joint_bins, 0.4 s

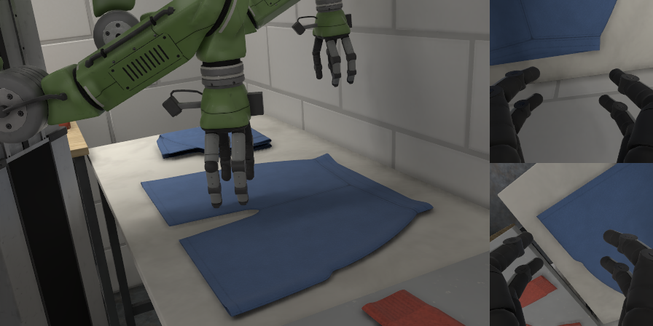R joints -13 -48 86 77 112 157 29, 372 -129 179, -1 0 -100, -11 99 0, 81, tips 18 -52 147, 18 45 147, -18 45 147, -18 -45 147. L joints 24 -4 82 40 116 151 28, 500 391 237, 4 3 -100, -43 90 1, 80, tips 18 52 147, 18 -45 147, -18 -45 147, -18 45 147. Torso joints 765. Base. Camera 559 -801 452, -23 92 -33, 97 21 -9

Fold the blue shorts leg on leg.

134 131 115 134 140 115 118 112 128 137 128 128 122 128 128 122 128 128 134 128 100 145 104 128 135 118 170 110 128 119 128 128 134 128 128 134 128 128 122 128 126 128 128 128
